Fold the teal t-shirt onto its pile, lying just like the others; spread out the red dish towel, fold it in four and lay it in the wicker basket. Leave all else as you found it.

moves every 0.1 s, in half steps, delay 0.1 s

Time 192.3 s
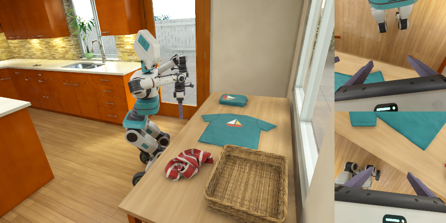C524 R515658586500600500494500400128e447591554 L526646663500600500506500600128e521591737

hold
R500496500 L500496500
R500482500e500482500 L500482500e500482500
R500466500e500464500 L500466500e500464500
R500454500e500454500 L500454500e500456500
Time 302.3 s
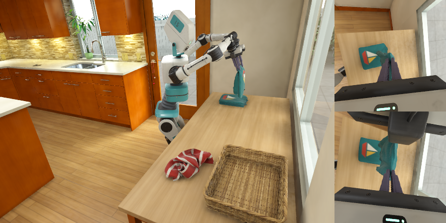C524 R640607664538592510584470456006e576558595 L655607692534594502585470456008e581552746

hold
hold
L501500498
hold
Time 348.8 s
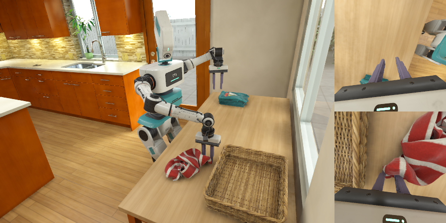C524 R546690489501600500410501544031e475600501 L587628620500600500400500509040e596576693

hold
R499510502500500500500
hold
R497510501500500500494
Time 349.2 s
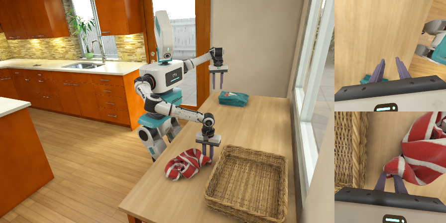C524 R546690489500600500410500545024e475600501 L587628620500600500400500509040e596575693

hold
hold
hold
R498510499502500501493
hold
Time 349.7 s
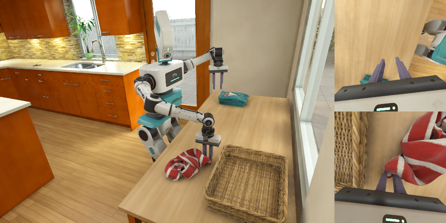C524 R546690489500600500410500545013e475600501 L587628620500600500400500509040e596576693

hold
hold
R499510502500500500495
hold
hold
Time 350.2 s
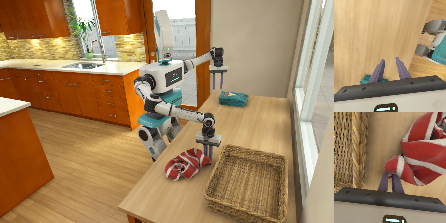C524 R546690489500600501410500545012e475601501 L587628620500600500400500509040e596576693

hold
R497510501499500502494
hold
R498510499500500500495
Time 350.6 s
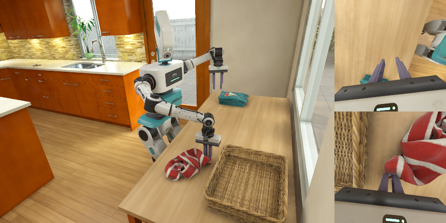C524 R546690489500600500410500545011e475600501 L587628620500600500400500509040e596576693

R498510499502500501495
R497510501502500501495
hold
hold
R501500503
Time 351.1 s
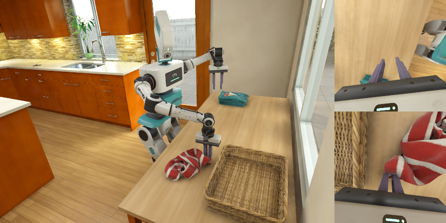C524 R546690489500600500410500545010e475601501 L588628620500600500400500509040e596576693

R499498504
R503492507
R504480508
R507472512498500499500
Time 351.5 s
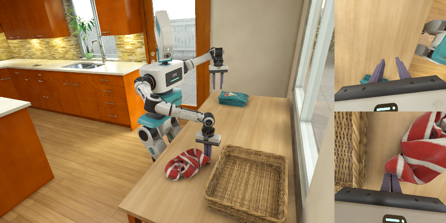C524 R546689489500600501410500545003e475600501 L588628620500600500400500509040e596576693

R507468512
R505468513
R504466512
R504468512
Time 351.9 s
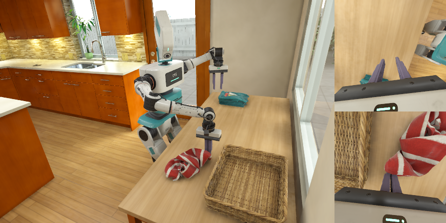C524 R547683492500600500410501544003e475597501 L588628620500600500400500509040e596575693

R505468511
R504468512
R504468512
R504466512
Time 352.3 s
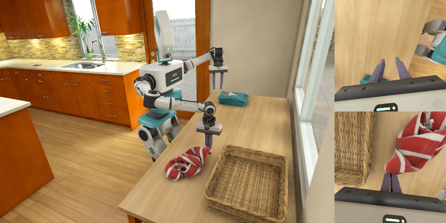C524 R548676495500600500410500544003e474594501 L588628620500600500400500509040e596575693

R504466512e506478502
R501468513
R502468511
R502470511
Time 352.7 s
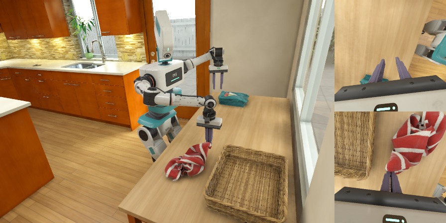C524 R549668497500600500410500544003e474590501 L588628620500600500400500509040e596575693

R502474508
R500482507
R501488506
R501494503
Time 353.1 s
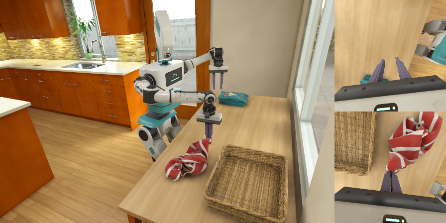C524 R549663499500600500410500545003e474588501 L588628620500600500400500509040e596575693

hold
hold
R499488502502500501500 L500500500497502501500
R498474503504500498500 L500498500496502502500
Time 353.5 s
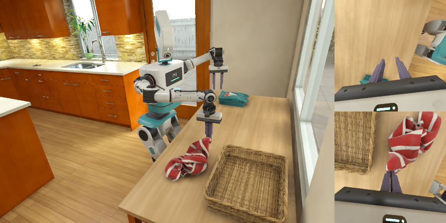C524 R549662500500600500410500545003e474588501 L588628620500600500400500509040e596575693

R499458509507500497500 L501498503493502503500
R497448512509500497500 L501498503491504503500
R497436515511500495500 L502496504487506505500
R498426518512500493500e480472501 L502496504486508507503
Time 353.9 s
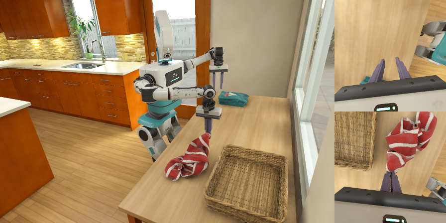C524 R549653501502600505410500545003e472585501 L588628620498600495401499512040e596577697

R497424522512500493500 L502496504487508505500
R497426522513500495500 L502496504487506505500
R499428523513500495500 L501496503487506505500
R499426523513500495500 L502496504487508505500
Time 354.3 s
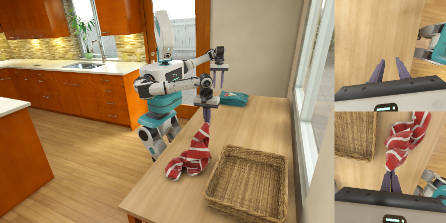C524 R548637506507599514410500545003e469580501 L588627621493599484402496517040e593581704

R498428525512500496500 L502496504486508507500
R499428526512500493500 L502496504486506507500
R500430529512500493500e497478505 L502498504486506507500
R500430529513500495500e500476507 L502496504485506504500
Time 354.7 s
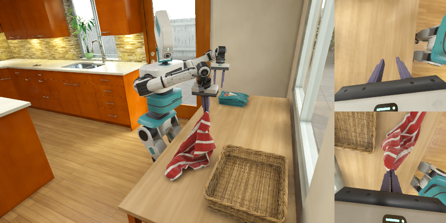C524 R548621511511597523410500544003e468576502 L589626622488596474403494523043e591584711

R500432532514500493500e498480506 L502496504484506506500
R502434533517500490500e493486503 L502498504481504507500
R502434536517500490500 L502496504480504508500
R503434538517500490500 L499496504480504508503
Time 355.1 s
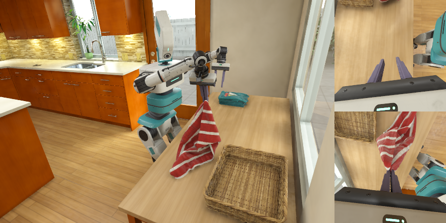C524 R548606518517593533410501545003e467572503 L589625623482591463404493528043e587588718

R505436542518500488500 L501498506481504507500
R504436544518500488500 L501498506481504507500
R503436546517500490500 L499496504480504508500
R506436548517500490500 L501496506480502508500
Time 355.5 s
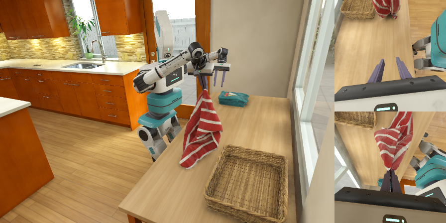C524 R548592527525586544411502545003e466570503 L589625624476584451406492532046e581591725

R507438546517500490500 L501498506481502507500
R506438545516502487500e495486504 L501498506481504507500
R507436543516502487500e494484505 L501496506478504507500
R507434543517500490500 L501496506478504507500
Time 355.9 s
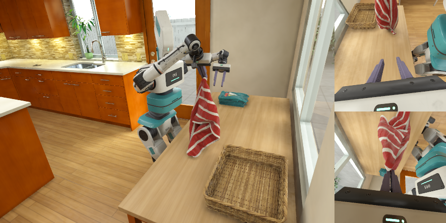C524 R549578537532578554411504546003e466567504 L589624625471574439407492536046e576594730

R508434542517500490500 L501496506481504507500
R507434539518500488500 L501498506481504507503
R505434535516500487500 L501496506478502507500
R505432535516502487500 L501496506477502509500
